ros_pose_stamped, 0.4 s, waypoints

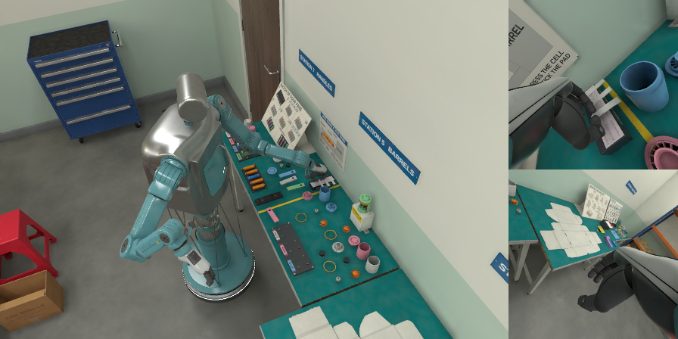R 287 -521 330, 1 0 -100, 91 -42 1, 38, tips 15 20 125, 21 73 125, 4 73 125. L 564 305 34, 0 1 -100, -80 -61 -1, 1, tips 18 -34 106, 19 -56 108, 7 -43 66. Base. Camera 740 -1075 1536, -26 65 -71, 95 30 -7
right_pose: {position: {x: 0.2873, y: -0.5207, z: 0.3300}, orientation: {x: 0.843, y: 0.537, z: 0.004, w: 0.001}}
right_gripper: {position: 0.0381}
right_thumb: {thumb_x: 0.0151, thumb_y: 0.0203, thumb_z: 0.1245}
right_index: {index_x: 0.0213, index_y: 0.0734, index_z: 0.1255}
right_middle: {middle_x: 0.0044, middle_y: 0.0735, middle_z: 0.1249}
left_pose: {position: {x: 0.5637, y: 0.3047, z: 0.0338}, orientation: {x: -0.896, y: 0.444, z: 0.000, w: 0.003}}
left_gripper: {position: 0.0011}
left_thumb: {thumb_x: 0.0179, thumb_y: -0.0338, thumb_z: 0.1063}
left_index: {index_x: 0.0188, index_y: -0.0563, index_z: 0.1085}
left_middle: {middle_x: 0.0065, middle_y: -0.0435, middle_z: 0.0656}
base: {forward: 0.0000, left: 0.0000, turn_left: 0.000}

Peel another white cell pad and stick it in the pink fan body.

right_thumb: {thumb_x: 0.0155, thumb_y: 0.0195, thumb_z: 0.1246}
left_pose: {position: {x: 0.5466, y: 0.3141, z: 0.0705}, orientation: {x: -0.872, y: 0.489, z: 0.006, w: 0.005}}
left_gripper: {position: 0.0004}
left_thumb: {thumb_x: 0.0177, thumb_y: -0.0356, thumb_z: 0.1046}
left_index: {index_x: 0.0191, index_y: -0.0522, index_z: 0.1062}
left_middle: {middle_x: 0.0065, middle_y: -0.0445, middle_z: 0.0641}
base: {forward: -0.0001, left: -0.0002, turn_left: 0.000}
